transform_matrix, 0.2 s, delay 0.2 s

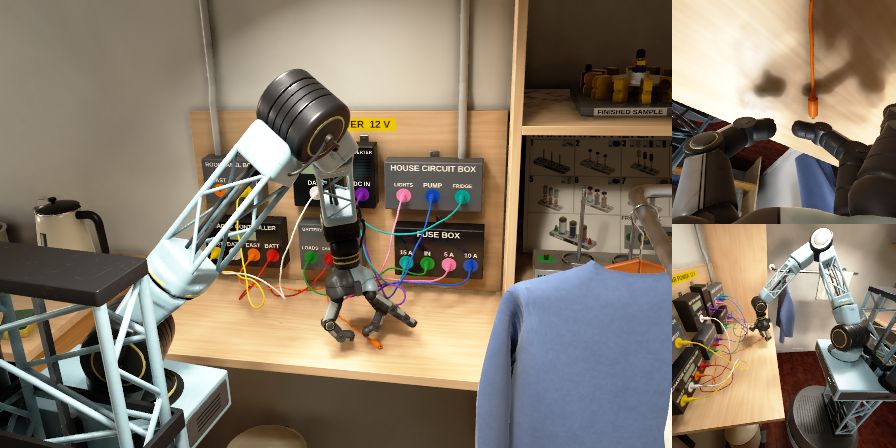R 520 -262 42, -8 -15 -99, 63 -78 6, 18, tips 0 -22 158, 30 125 157, 0 20 160, -30 125 157. Base. Camera -755 -720 836, 87 34 -35, 35 -94 -5
matrix: 0.776 0.625 -0.084 0.520 0.611 -0.778 -0.145 -0.262 -0.156 0.062 -0.986 0.042; gripper: 0.018; thumb: 0.000 -0.022 0.158; index: 0.030 0.125 0.157; middle: 0.000 0.020 0.160; ring: -0.030 0.125 0.157
base: 0.000 0.000 0.000

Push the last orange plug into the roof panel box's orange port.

matrix: 0.763 0.644 -0.050 0.548 0.634 -0.761 -0.138 -0.264 -0.127 0.074 -0.989 0.024; index: 0.030 0.125 0.156; ring: -0.030 0.124 0.156
